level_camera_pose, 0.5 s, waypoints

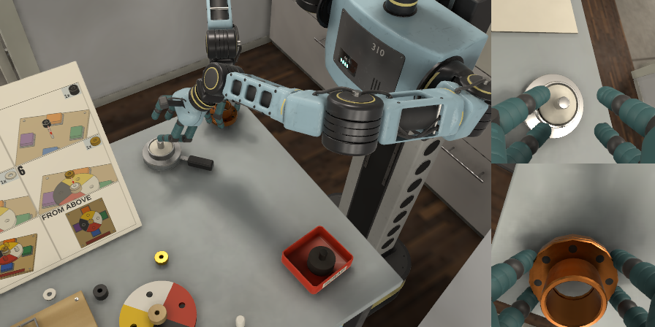R -43 919 939, 0 100 0, -52 0 -86, 59, tips 19 -37 131, 19 38 131, -19 38 131, -19 -37 131. L -171 829 800, -63 77 14, -29 -40 87, 39, tips 19 28 131, 19 -27 131, -19 -28 131, -19 28 131. Camera 945, 1 77 64, 100 -2 0
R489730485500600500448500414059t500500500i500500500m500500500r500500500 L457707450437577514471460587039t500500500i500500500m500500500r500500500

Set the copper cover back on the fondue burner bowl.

R489730485500600500448500414044t500529494i501454482m500454481r500545482 L474708445439578515421439496038t500499500m500501500
